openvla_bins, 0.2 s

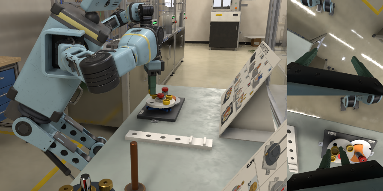R 33 -22 1066, 1 95 32, -16 -32 94, 26. L 13 -271 1578, 1 95 33, -6 -33 94, 110. Base. Camera 422, -1 -95 -32

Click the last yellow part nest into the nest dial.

128 140 132 128 128 128 36 128 128 128 128 128 128 255 128 128 128
